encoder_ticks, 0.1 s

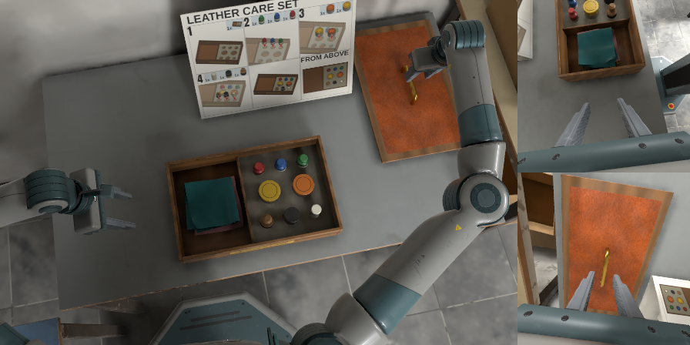R joints 103 60 -95 57 -87 87 -5, 695 -646 101, 20 0 -98, -3 100 0, 40. L joints 96 48 -77 130 106 -81 -4, 451 125 122, 1 -34 -94, -100 -4 0, 60. Torso joints 518. Base. Camera 145 -124 1264, 29 -6 -95, -17 -99 1
3217,2730,971,2694,1053,3036,1994,40,3144,2595,1176,3528,3257,1125,2002,60,518,0,0,2048

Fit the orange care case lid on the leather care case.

3189,2729,971,2693,1055,3009,1994,40,3144,2595,1176,3527,3257,1125,2002,60,518,0,0,2048
